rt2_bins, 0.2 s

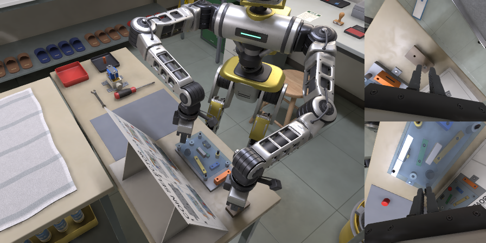R 464 -84 69, 4 -11 -99, 95 31 0, 8. L 598 165 49, 0 0 -100, 100 8 0, 18. Base. Camera 1008 202 803, -61 -33 -73, -47 88 0

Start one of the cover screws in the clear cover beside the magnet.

0 130 127 128 108 122 147 255 128 128 128 128 128 128 213 128 128 128
